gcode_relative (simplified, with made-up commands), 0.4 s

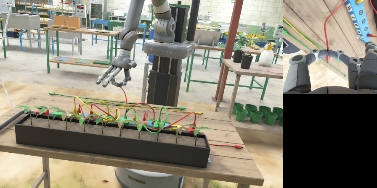R 502 -86 141, 23 -6 -97, 89 -38 23, 0, tips 0 -18 158, 30 113 167, 0 4 161, -30 112 167. Base. Camera 1640 534 572, -87 -36 -34, -41 91 9

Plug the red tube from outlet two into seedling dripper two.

G91 G1 X32.6 Y31.9 Z23.4 A5.5 B-4.7 C-15.0 S0.0
